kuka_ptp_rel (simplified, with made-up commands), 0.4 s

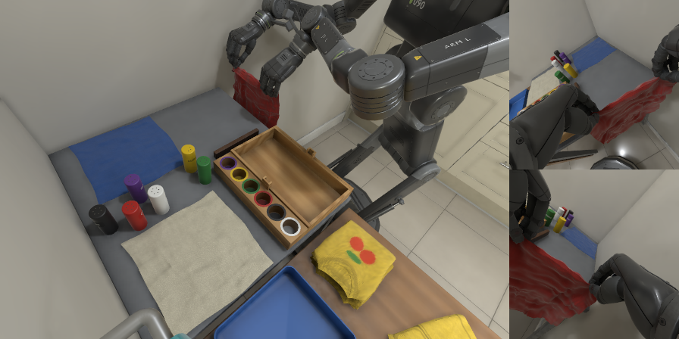R joints -7 36 6 112 54 -50 -19, 439 -310 123, 31 13 -94, 87 36 34, 0, tips 13 45 122, 18 56 125, 4 52 124, -12 49 122, -28 51 109. L joints 63 -7 -95 90 27 -97 119, 378 -159 124, 3 -19 -98, -95 -31 3, 0, tips 15 -47 121, 19 -58 125, 3 -53 123, -13 -51 122, -27 -53 109. Torso joints 397. Base. Camera 675 500 608, -25 -57 -78, -95 30 8

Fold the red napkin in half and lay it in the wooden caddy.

R: PTP_REL {A1 0.84, A2 -0.68, A3 -2.18, A4 -4.08, A5 -0.54, A6 1.46, A7 -2.07}
L: PTP_REL {A1 -3.56, A2 -0.81, A3 0.80, A4 -4.71, A5 -1.70, A6 2.17, A7 -3.16}
